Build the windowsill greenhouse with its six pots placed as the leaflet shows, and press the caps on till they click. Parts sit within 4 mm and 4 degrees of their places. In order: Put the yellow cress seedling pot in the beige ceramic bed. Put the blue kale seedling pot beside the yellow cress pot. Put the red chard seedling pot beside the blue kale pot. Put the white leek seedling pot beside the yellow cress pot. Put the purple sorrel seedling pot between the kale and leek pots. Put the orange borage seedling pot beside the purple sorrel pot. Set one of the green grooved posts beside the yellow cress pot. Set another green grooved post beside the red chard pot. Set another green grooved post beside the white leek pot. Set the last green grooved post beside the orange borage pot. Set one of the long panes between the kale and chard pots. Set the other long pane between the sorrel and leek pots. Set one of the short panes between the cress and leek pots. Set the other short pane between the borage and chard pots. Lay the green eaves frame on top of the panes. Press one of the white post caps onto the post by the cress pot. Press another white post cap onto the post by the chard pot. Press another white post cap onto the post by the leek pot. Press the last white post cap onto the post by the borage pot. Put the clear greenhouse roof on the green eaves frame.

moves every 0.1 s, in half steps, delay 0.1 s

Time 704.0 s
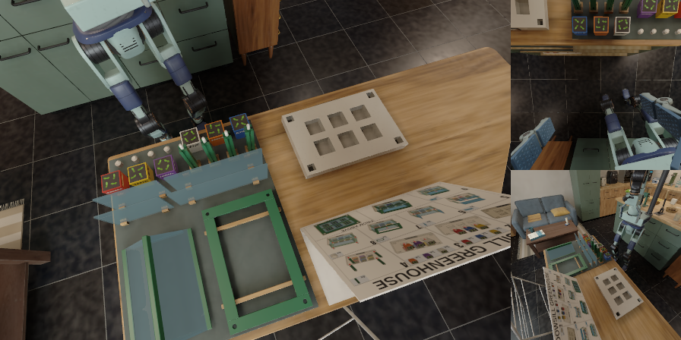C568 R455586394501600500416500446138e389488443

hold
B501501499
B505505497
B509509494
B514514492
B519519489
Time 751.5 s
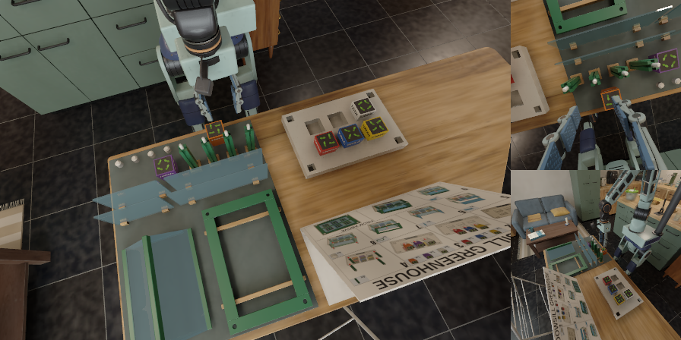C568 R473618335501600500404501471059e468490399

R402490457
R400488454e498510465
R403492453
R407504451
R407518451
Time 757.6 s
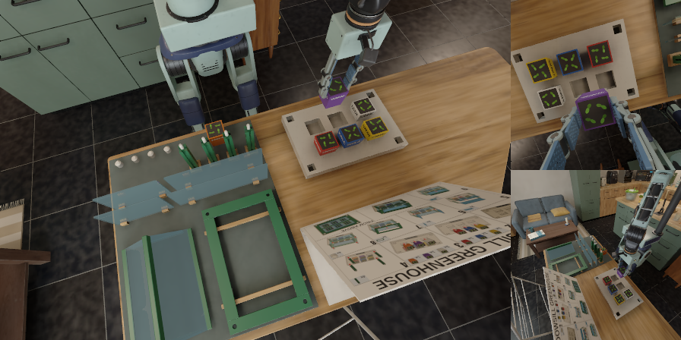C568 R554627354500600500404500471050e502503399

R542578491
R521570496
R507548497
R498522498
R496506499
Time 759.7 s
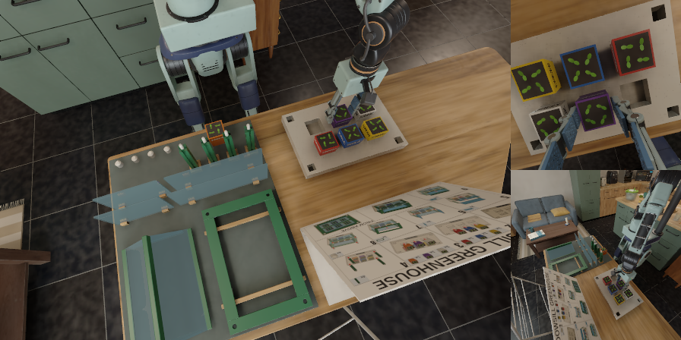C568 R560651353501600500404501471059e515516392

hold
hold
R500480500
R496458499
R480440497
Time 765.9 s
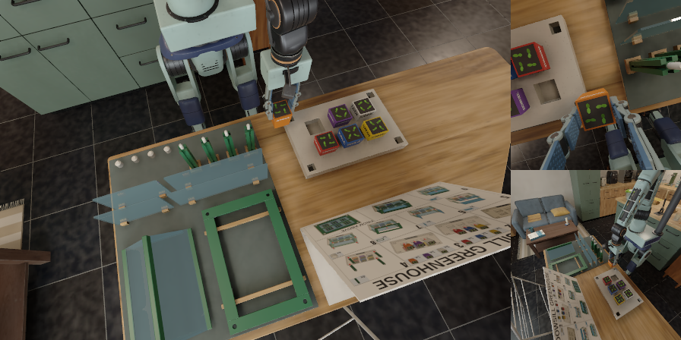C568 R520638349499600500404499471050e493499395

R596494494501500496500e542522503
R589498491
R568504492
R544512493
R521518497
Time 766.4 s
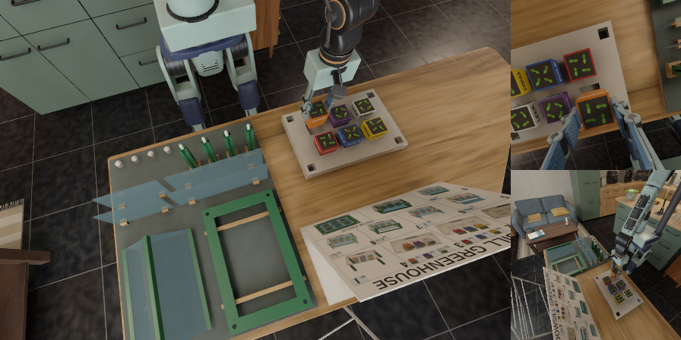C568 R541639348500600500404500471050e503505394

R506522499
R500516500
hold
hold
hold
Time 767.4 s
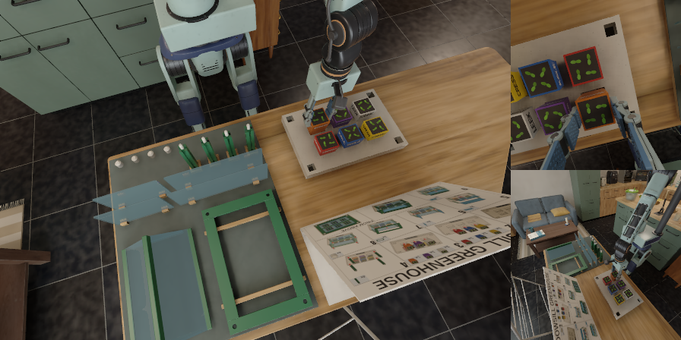C568 R542648348500600500404500471050e508510391

R500518500
R500512500
R500504500
hold
hold
R500500500500498500510
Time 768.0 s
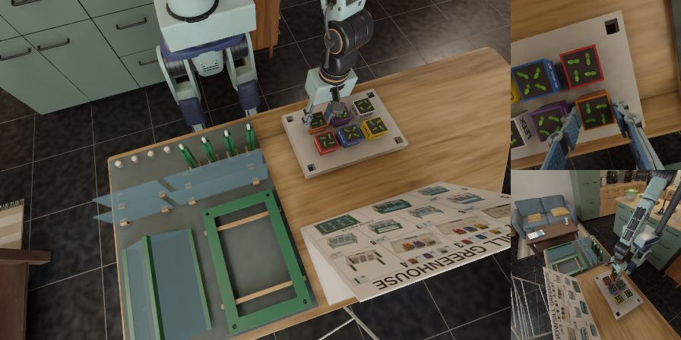C568 R542651347500600500404500471050e509512390

R500500500500498500509
R500500500500500500500
hold
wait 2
R500480500
R496458499
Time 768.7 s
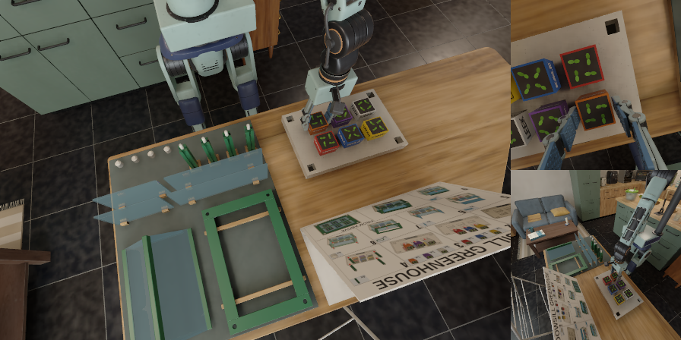C568 R541650347500600500404500471059e508511391

R483434495
R468420488500500500494
R447418481
R427428473500500500490
R414440469
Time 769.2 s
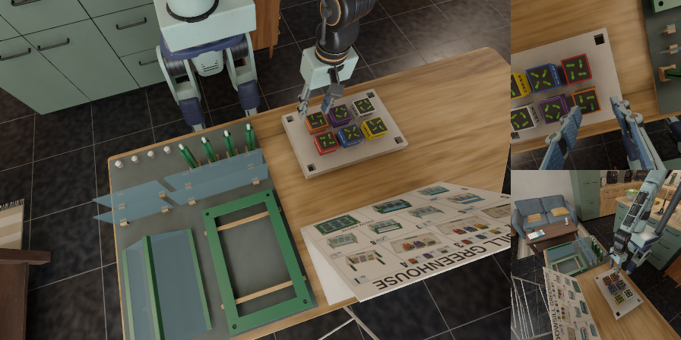C568 R532631344501600499404500471051e493499396

R410452468502500502494
R406458468
R404464467500500502494
R406468468500500500500
R414474471
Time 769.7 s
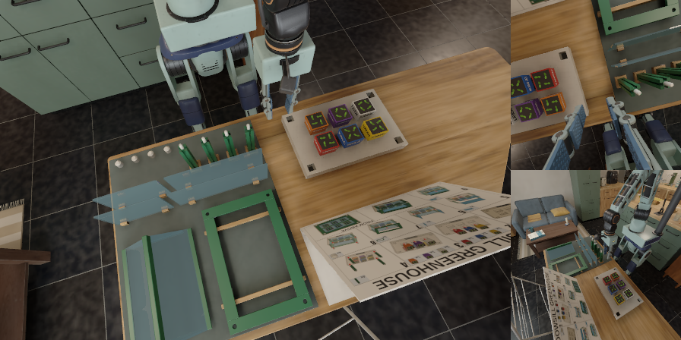C568 R507619336501600499404501471036e478492397

R431486476
R452498484
R475514492
R492524497500500502497
R500516500500500502497
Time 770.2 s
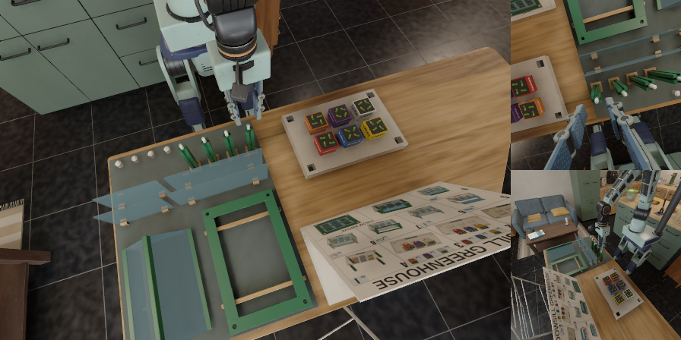C568 R493619331501600500404501470034e475492395

R502504500
hold
hold
hold
hold
R500520500
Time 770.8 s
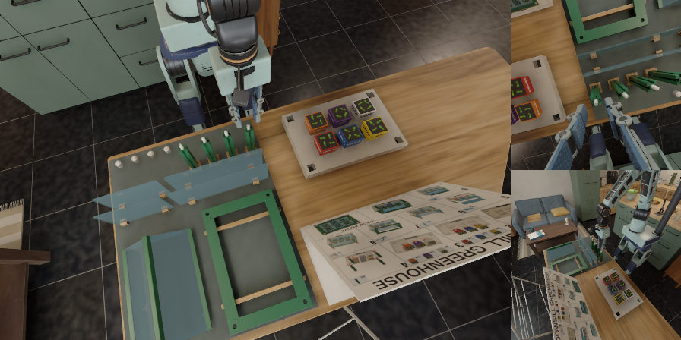C568 R493619331500600499404500471033e475492395

R500542498e526516476
R500562498502502500500
R500568500
R498556502
R500538502
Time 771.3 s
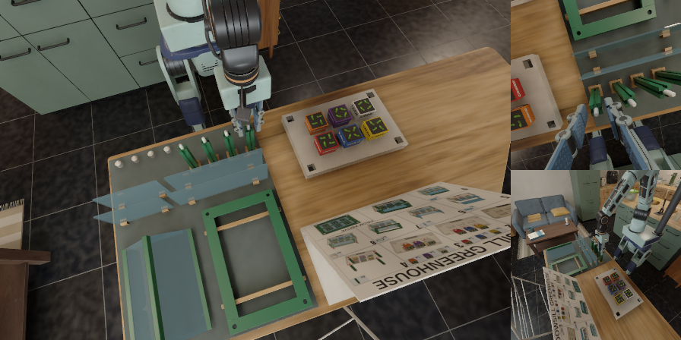C568 R493633331500600501404500471033e483498386

R500518500
hold
R500500502
R500500502500500500478
hold
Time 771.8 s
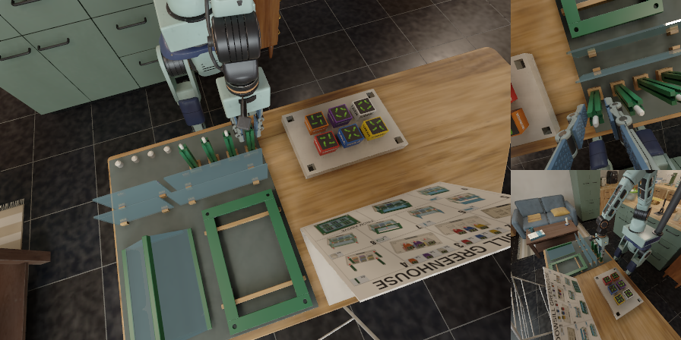C568 R493636331500600500404500471033e483499385

hold
hold
hold
hold
hold
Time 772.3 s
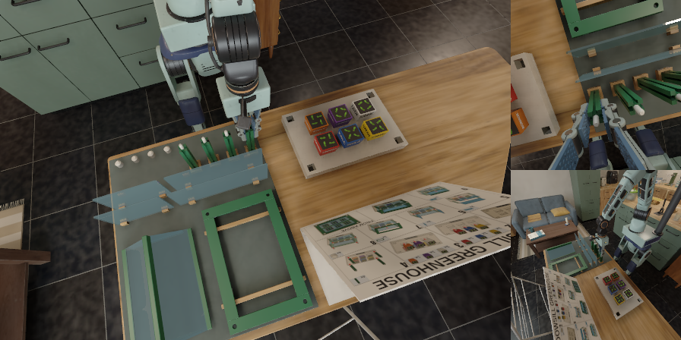C568 R493637331500600500404500471019e483499385

hold
R502480500
R506458499
R522438500
R544432502
R573438500500500500500
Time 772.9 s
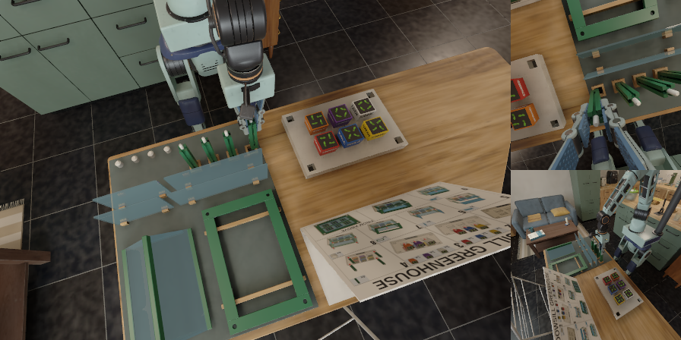C568 R498624331501600500404500471019e480495392

R595456502
R607476504
R611488503
R609494503
R611496505
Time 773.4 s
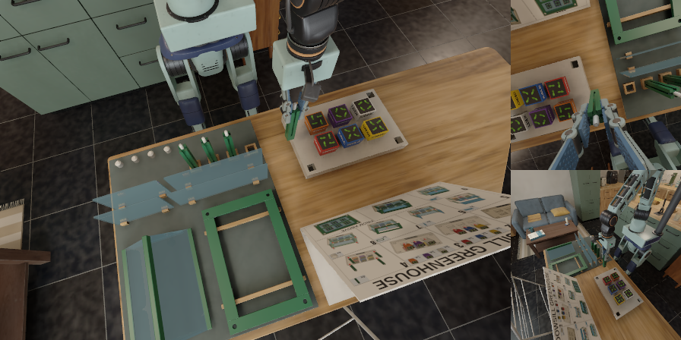C568 R527617332500600500404500471019e490498394

R609498505
R611496503e557534498
R609496503
R611496503
R607496502
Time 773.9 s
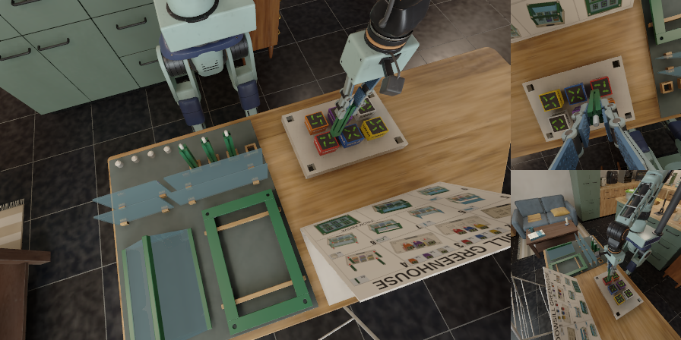C568 R560616333500600501404500471019e506508392

R609496503
R611496505
R609500505
R611506503
R605518502
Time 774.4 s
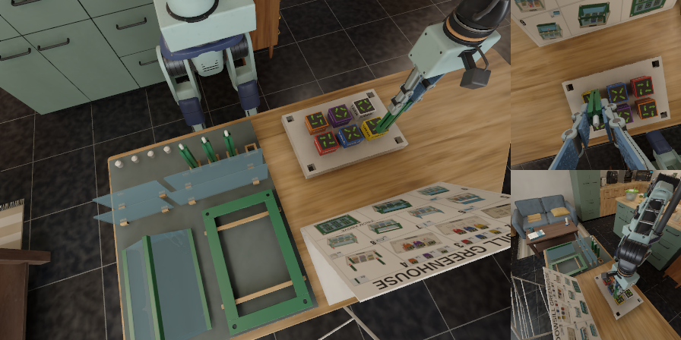C568 R587616334499600501404500471019e521526387

R585534502
R561548500
R533548500
R511540498
R500520498
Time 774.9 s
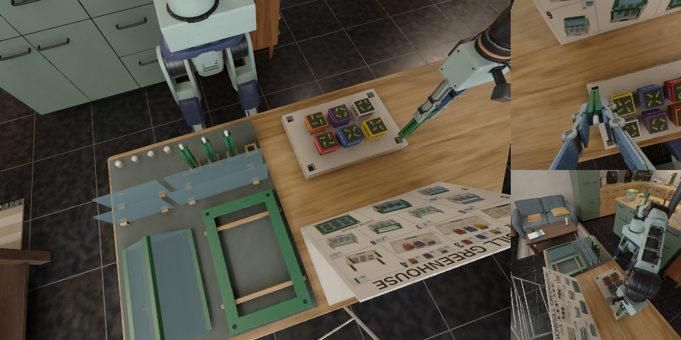C568 R601627334500600500404500471019e530544383

hold
hold
hold
hold
R500512500
R500522500500498502500
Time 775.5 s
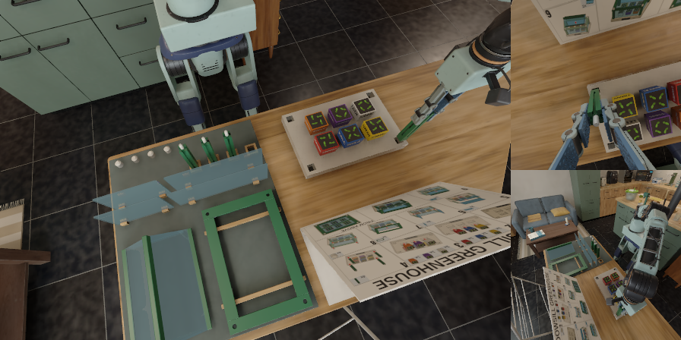C568 R601628334501600500404501471019e530545383

R500528500
R500524500
R498524500
R500522500
hold
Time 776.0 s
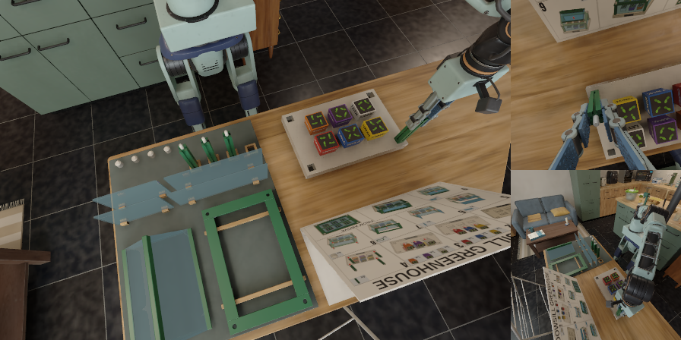C568 R601635334500600500405500470019e531548383

R500502500
R500500500
hold
R500500500500500500513
hold
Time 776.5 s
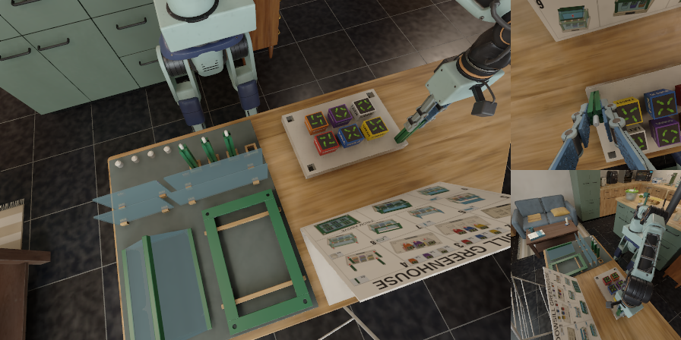C568 R601636334500600500405500470022e531548383

hold
hold
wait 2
R500482500
R500458500
R494430499
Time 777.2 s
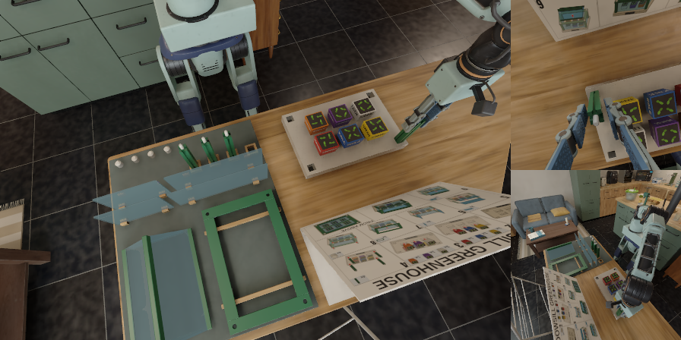C568 R601633334500600500405500470032e530546383

R482416499
R458418497
R432434494e461412526
R412456493
R399474495
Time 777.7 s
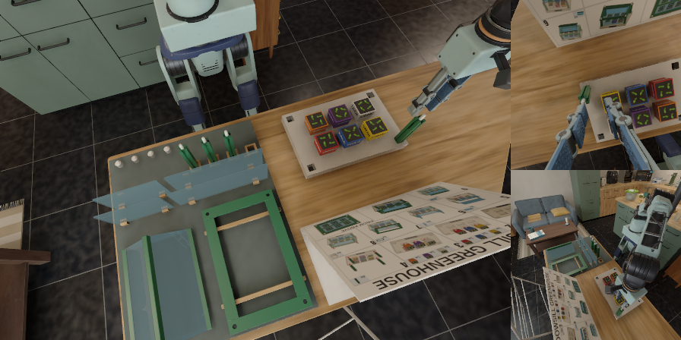C568 R590613333500600500404500470032e521525388

R394488494
R392496493
R392502493500502502500
R392502493
R394502494
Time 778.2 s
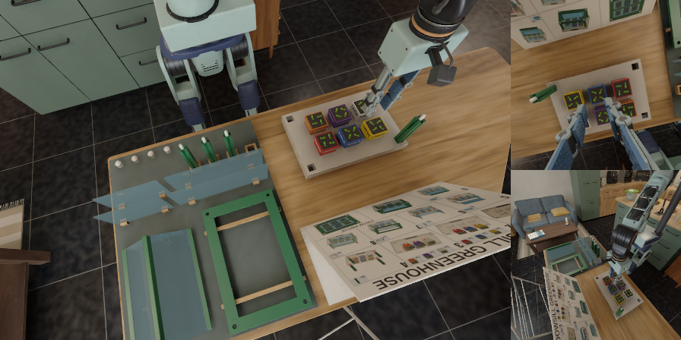C568 R560612332501600500404501471032e504507392

R396500492
R394500494
R394502494
R392502493
R392502491
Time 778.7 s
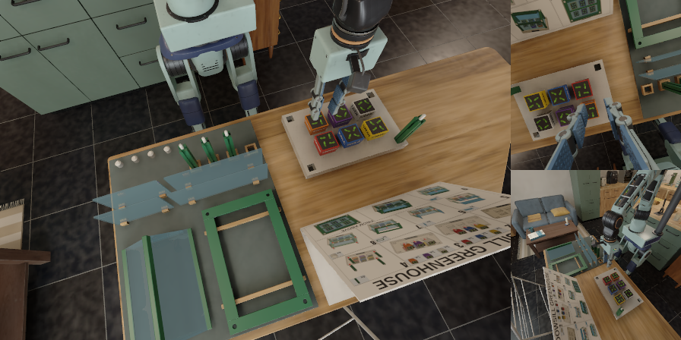C568 R531612330501600499404500471032e489497394

R396500492
R392502493
R395502494500500500500
R394502494e464488508
R395504494
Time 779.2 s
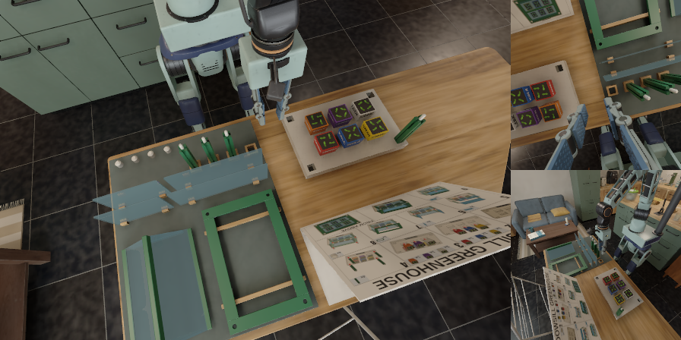C568 R498613328501600499404501471032e476492396

R399508495502502502500
R420512494
R444518496
R472524497
R490526498
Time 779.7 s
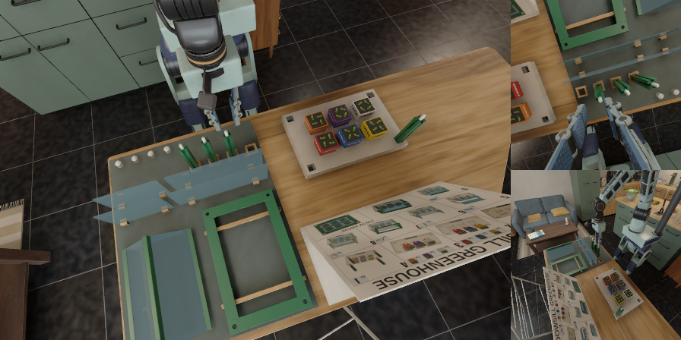C568 R480616327501600500404501472032e472492394

R500516500
hold
hold
hold
R500520498
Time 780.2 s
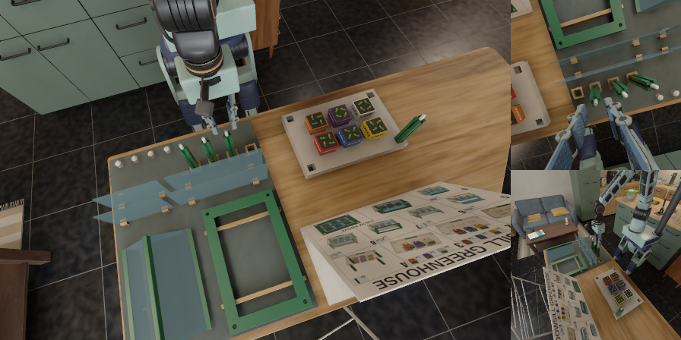C568 R479619326500600500404500472032e473493393

R500542498500498500500
R502560500
R500566500
R500556502
R500538502
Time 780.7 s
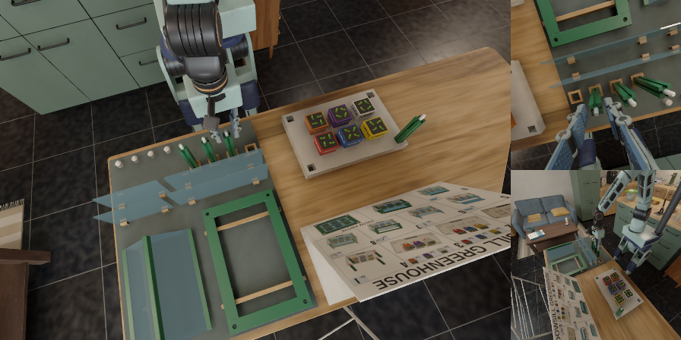C568 R479633326500600500404500471032e478498383

R500518500
hold
hold
R500498500498500500479
hold
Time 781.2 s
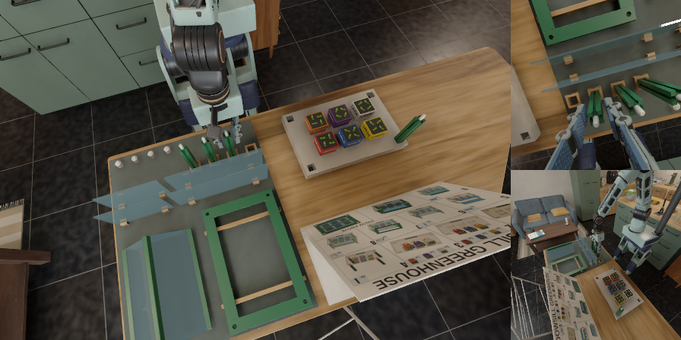C568 R479636326500600500404500471032e478499382

hold
hold
hold
hold
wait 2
R502480500
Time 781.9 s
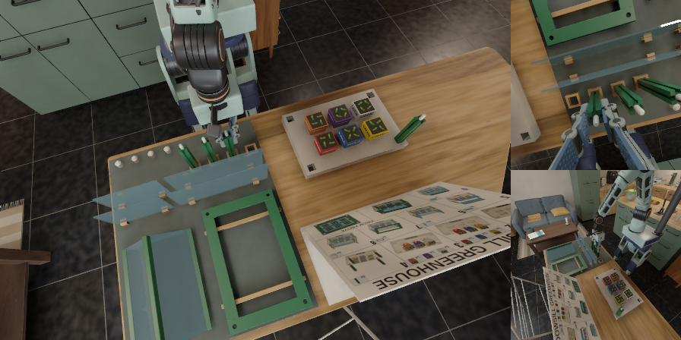C568 R479636326500600499404500471019e478499382

R506460501
R527446507
R553446509
R580456508
R598474507
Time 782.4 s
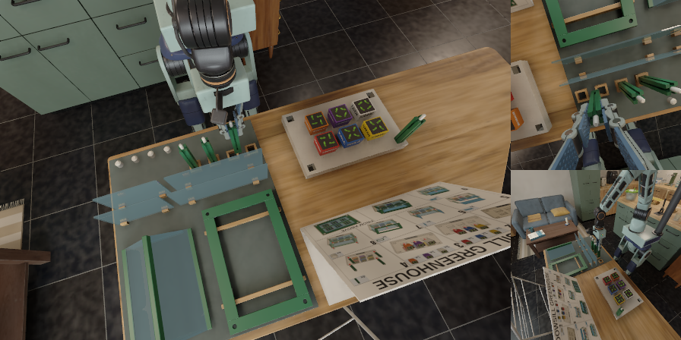C568 R490624328500600499404500471019e478494391

R608488498e544512506
R608496488e552520495
R606500476e551526485
R605502467e553532477
R597504458e551538472
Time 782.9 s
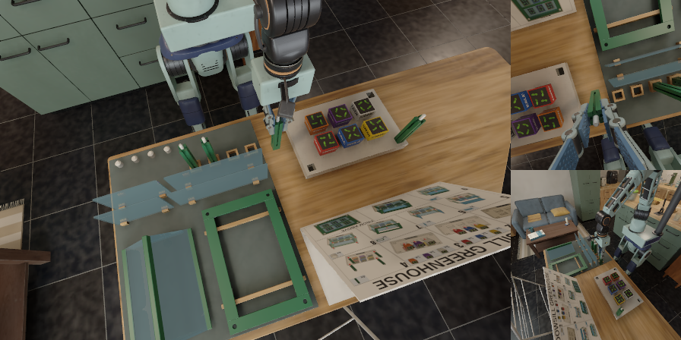C568 R517622325500600500404499471019e492501389

R589506455e548542470
R568512459e539540472
R549518466498500498500
R524522480
R505524493
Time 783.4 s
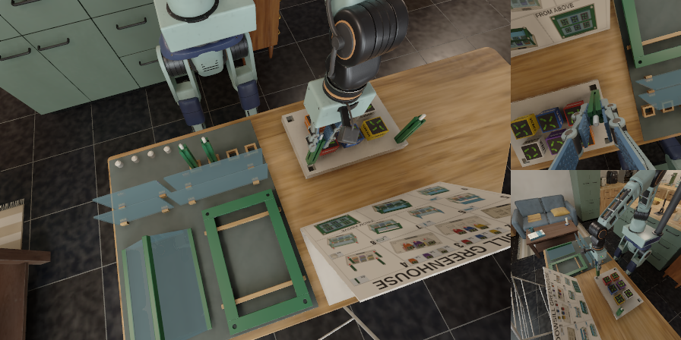C568 R536625314500600500404500471019e502511381

R500516500
hold
hold
hold
hold
R498510500
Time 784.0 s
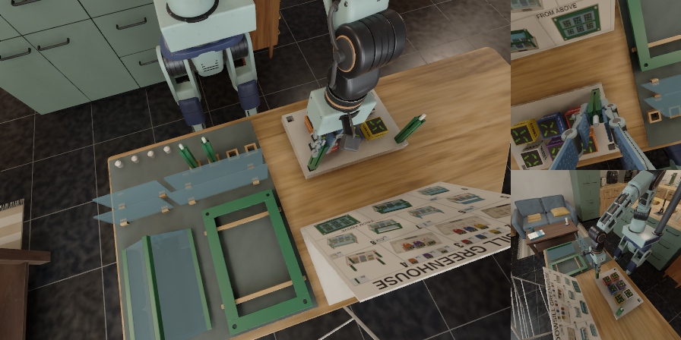C568 R536628314501600499404500471019e503512381

R498522500
R498526500
R500524500
R500524500
R500522500
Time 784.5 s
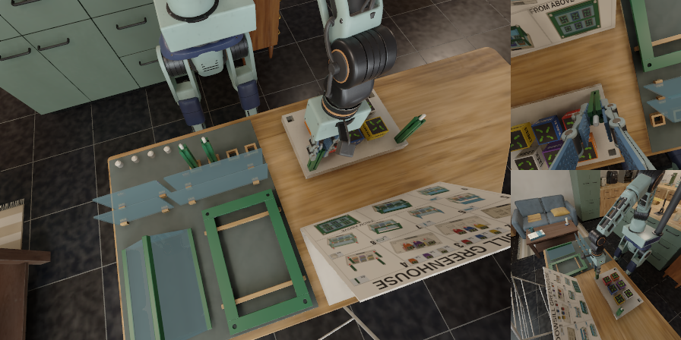C568 R536634314501600499404500471019e504514379

R500512500
hold
hold
R500502500500498500513
hold
hold
